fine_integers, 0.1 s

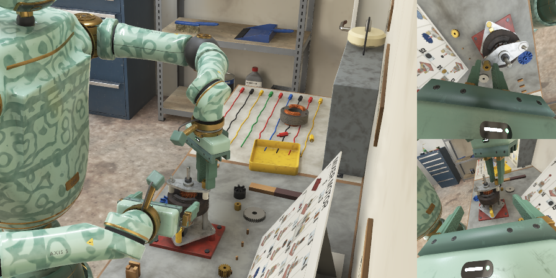R 455 -135 192, -4 95 -30, 100 4 0, 110. L 490 11 169, 0 -1 -100, -77 64 0, 25. Base. Camera 818 -995 823, -27 84 -46, 95 32 2
45506,-13486,19224,-13909,-14527,-10213,11000,49024,1055,16925,13371,-28370,66,2493,0,0,0

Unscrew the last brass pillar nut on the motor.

45502,-13484,19224,-13907,-14528,-10213,11000,48987,1099,16872,5725,-30940,94,2493,0,4,2
